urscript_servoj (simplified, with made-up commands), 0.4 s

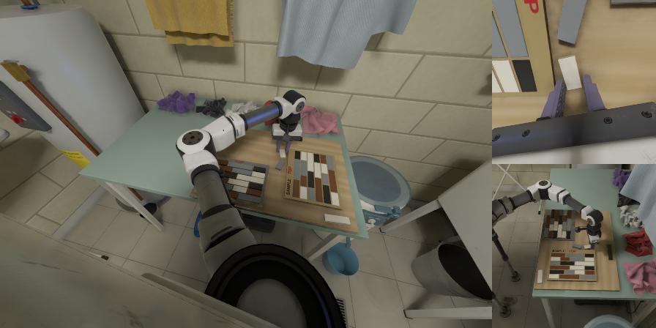R joints -49 90 86 90 91 94 122, 798 36 811, 0 0 -100, -29 96 0, 28. Torso joints 533. Base. Camera 244 24 1322, 62 20 -76, 31 -95 0
servoj([-0.8470, 1.5627, 1.5090, 1.5708, 1.5837, 1.6325, 2.1280])
rq_move(190)
set_torso([0.533])
set_base([0.000, 0.000, 0.0000])

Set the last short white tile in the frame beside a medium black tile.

servoj([-0.8507, 1.5600, 1.5064, 1.5724, 1.5824, 1.6288, 2.1302])
rq_move(255)
set_base([0.000, 0.000, -0.0003])
